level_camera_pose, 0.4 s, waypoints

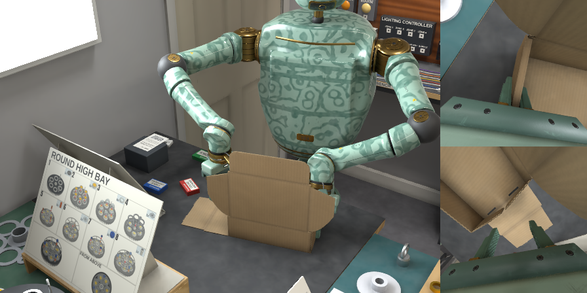R -31 903 1282, -1 100 0, -74 0 -68, 64. L 240 979 1165, -14 91 -40, -94 1 35, 9. Base. Camera 1000, -2 50 87, 100 4 0
R492726571499600500426500432064 L560745541486591460406501535009 B500500500

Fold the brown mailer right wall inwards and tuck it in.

R480730575500600501405500470000 L560747541485591460406500535006
